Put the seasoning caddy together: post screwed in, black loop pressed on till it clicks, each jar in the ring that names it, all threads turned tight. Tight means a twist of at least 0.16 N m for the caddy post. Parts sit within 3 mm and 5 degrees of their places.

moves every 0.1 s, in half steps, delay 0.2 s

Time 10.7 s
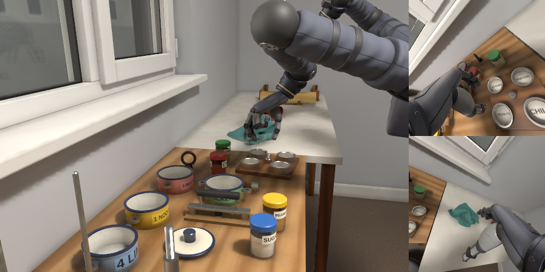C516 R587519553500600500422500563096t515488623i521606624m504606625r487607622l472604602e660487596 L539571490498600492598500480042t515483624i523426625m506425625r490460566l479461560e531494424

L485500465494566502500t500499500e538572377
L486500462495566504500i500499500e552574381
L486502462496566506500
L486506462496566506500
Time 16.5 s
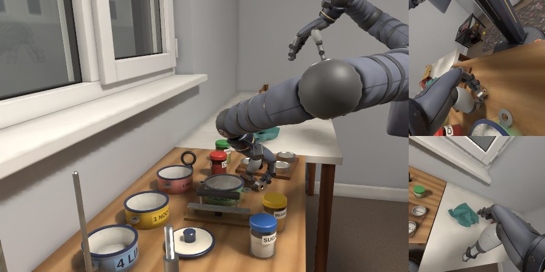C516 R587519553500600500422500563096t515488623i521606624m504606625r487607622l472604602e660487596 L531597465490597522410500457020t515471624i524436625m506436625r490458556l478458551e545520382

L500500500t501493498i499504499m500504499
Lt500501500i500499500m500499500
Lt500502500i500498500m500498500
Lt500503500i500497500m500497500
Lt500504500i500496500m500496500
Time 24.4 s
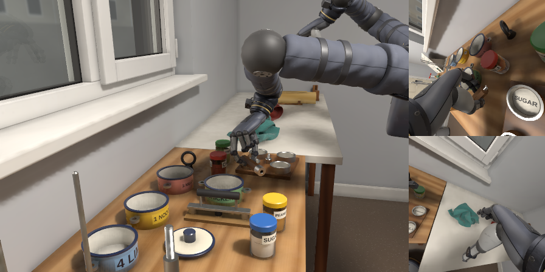C516 R587519553500600500422500563096t515488623i521606624m504606625r487607622l472604602e660487596 L526582478512596474592500539020t516472624i524437625m506437625r491460558l479460553e528507427

R500500500 L505466524536528510500m500513494
L505484526537526508500
L505496526538526505500r500499499
L508500527539528502500e519524435
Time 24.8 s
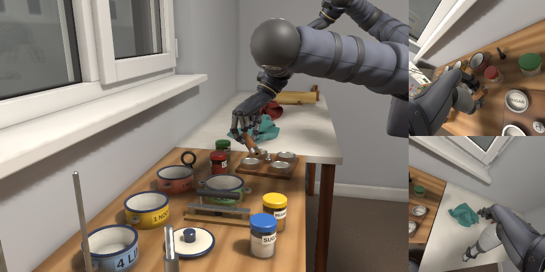C516 R587519553500600500422500563096t515488623i521606624m504606625r487607622l472604602e660487596 L526569483501600496598500522019t516472624i523438625m505438625r490459557l478459551e531503415

L509502524539528502500e523526436
L511502524539526501500
L515504522539526496500
L517502522539528496500
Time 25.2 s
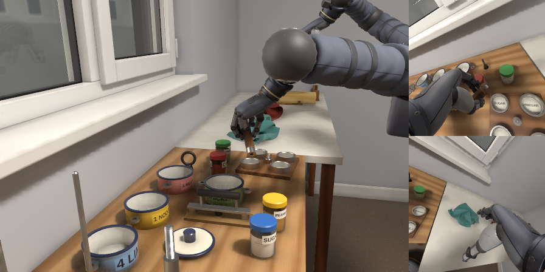C516 R587519553500600500422500563096t515488623i521606624m504606625r487607622l472604602e660487596 L527569491500597525600500501019t516472624i523438625m506438625r490458556l478458551e534508401

L518502519538528494500
L517504517537528491500
L519504516538526488500
L521506516538526488500
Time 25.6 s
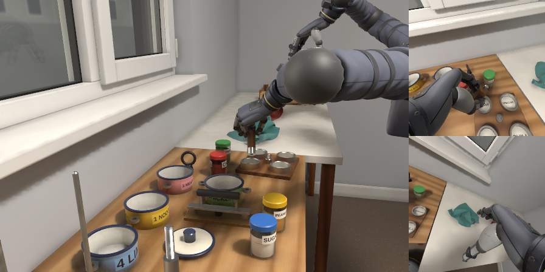C516 R587519553500600500422500563096t515488623i521606624m504606625r487607622l472604602e660487596 L531569496511586551598500480019t516472624i523438625m506438625r490458556l478458551e541516387

L523506515538528486500
L522506513536528482500
L523506511534526481500
L523506511532526482500
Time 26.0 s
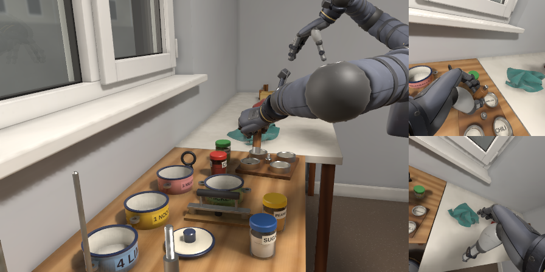C516 R587519553500600500422500563096t515488623i521606624m504606625r487607622l472604602e660487596 L537569501530567568591500459019t516472624i523438625m506438625r490458556l478458551e548521379

L522506509527524481500t501476492i499511497m500512495r500499499
L519506506522520483500t500479493i499510497m500510496
Re500500500 L512504504517512487500t500481494i499508497m500509496e496520506
L508504504510508492500m499510496e499518503
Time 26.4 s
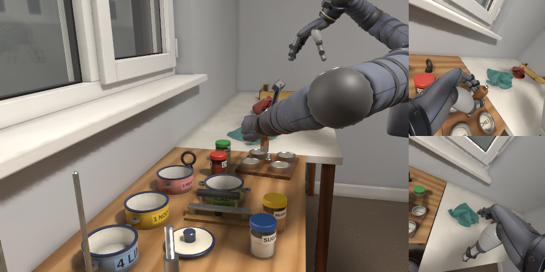C516 R587519553500600500422500563096t515488623i521606624m504606625r487607622l472604602e660487596 L543569503552544573582500442019t516472624i523438625m506438625r490458556l478458551e548523380

hold
hold
hold
hold
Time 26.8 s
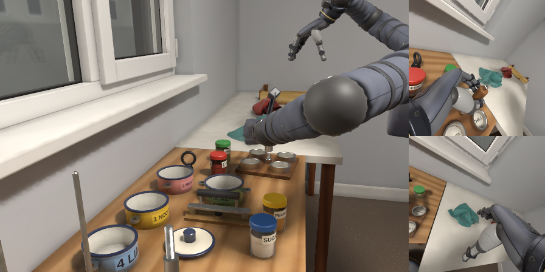C516 R587519553500600500422500563096t515488623i521606624m504606625r487607622l472604602e660487596 L545570504560535572577500436020t515472624i524437625m506437626r490457556l478458551e547526381

hold
L502504499499500503500
L503508501498500505500
L503512501498500505500
L503516501
L500518500
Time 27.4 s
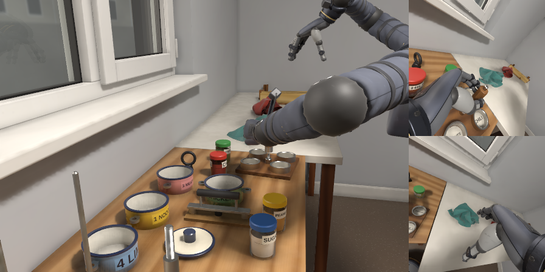C516 R587519553500600500422500563096t515488623i521606624m504606625r487607622l472604602e660487596 L545571504559536572577501437020t515472624i524437625m506437626r490457556l478458551e547526381

L500516500t502480493i499509497m499511495
L500512500t502477492i498511497m499512495
L500508500t503474491i498512496m499514494
Lt503473490i498512496
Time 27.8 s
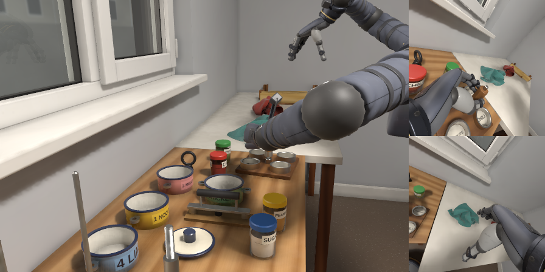C516 R587519553500600500422500563096t515488623i521606624m504606625r487607622l472604602e660487596 L545574504559537572577501437020t515472624i524437625m506437625r490457556l478458551e546528381

hold
hold
L500504500t501486496i499506498m500507497
Lt500501500i499500500m500501500
Lt500502500i500499500m500499500
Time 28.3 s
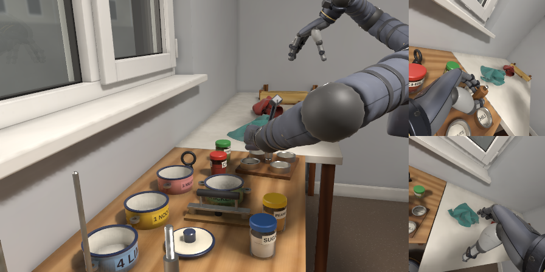C516 R587519553500600500422500563096t515488623i521606624m504606625r487607622l472604602e660487596 L545575504559537572577501436019t515472624i524438625m505437625r490457556l478458551e546529382

Lt500503500i500497500m500497500
Lt500503500i500496500m500496500
Lt500507500i500492500m500491500r500501502l500501501
Lt499508500i500490500m500489500r500502506l500501504
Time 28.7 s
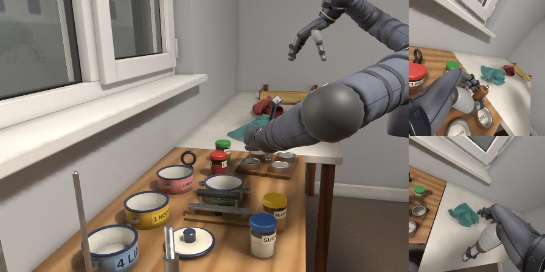C516 R587519553500600500422500563096t515488623i521606624m504606625r487607622l472604602e660487596 L545576504559537572577501437024t516475624i523436625m505435626r490457556l478458551e546529382

Lt499506500m501492500r500501504l500501503
Lr500501503l501501505
Li500498500r500501505l500500503
Ll500500503
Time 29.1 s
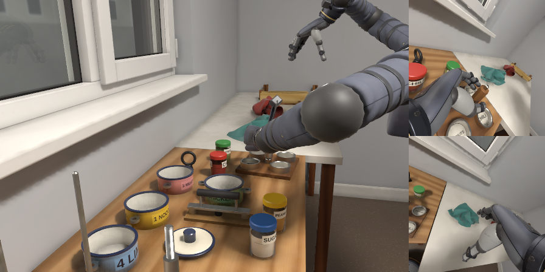C516 R587519553500600500422500563096t515488623i521606624m504606625r487607622l472604602e660487596 L545576504558537572577501437042t515482624i523426625m506425626r490459560l478459554e546529382

Lr500500504l500500502
hold
Lr500500501
Ll500501501
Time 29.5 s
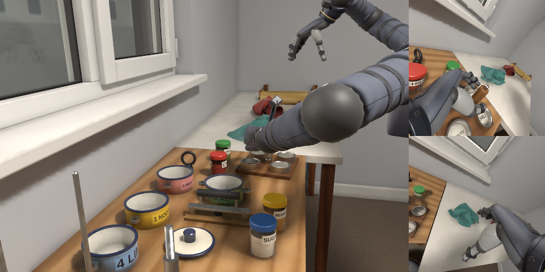C516 R587519553500600500422500563096t515488623i521606624m504606625r487607622l472604602e660487596 L545576504559537572577501437044t515483624i523424625m506424626r490460565l478460558e546529382

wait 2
L500498500499500503500l501500501
L502494499495500504500
L503492501491502505500
L501492502490502508500
L501492502491500510500
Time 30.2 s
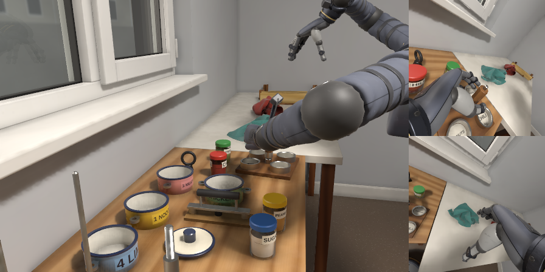C516 R587519553500600500422500563096t515488623i521606624m504606625r487607622l472604602e660487596 L545575504558540571577501436044t515483624i523424625m506424626r490460566l479461560e546528381

L501494502492500507500
hold
hold
hold
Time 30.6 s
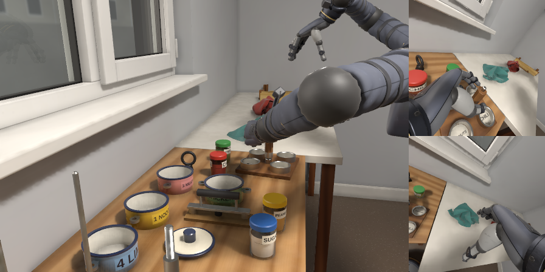C516 R587519553500600500422500563096t515488623i521606624m504606625r487607622l472604602e660487596 L545574504556548568577501436044t515483624i523424625m506424626r490460566l479461560e545523383

Le498498501
Re502498499 Le497490503
hold
Re500502500 Le497490503
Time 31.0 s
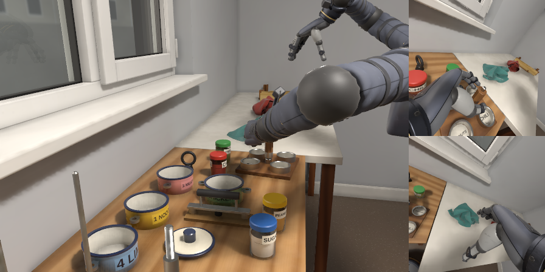C516 R587518553500600500422500563096t515488623i521606624m504606625r487607622l472604602e660487596 L545574504556548568577501436044t515483624i523424625m506424626r490460566l479461560e545522383

hold
Re500500500 Le496488506
Lt500501500i500498500m500498499
L500492500492500507500t500503500i500497500m500497499
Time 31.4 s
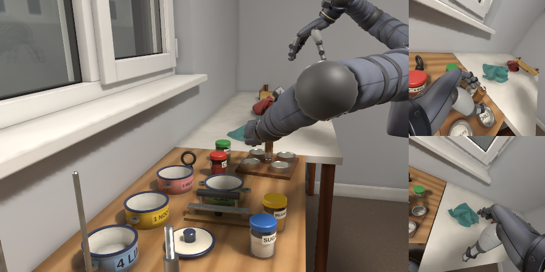C516 R587519553500600500422500563096t515488623i521606624m504606625r487607622l472604602e661487596 L545574504556548568577501436044t515483624i523424625m506424626r490460566l479461560e544521384

L503484501480502516500m500497500
L503476503473504521500t500502500e501494497
L504472505472504523500e497496503
L504470505473504525500e493492509
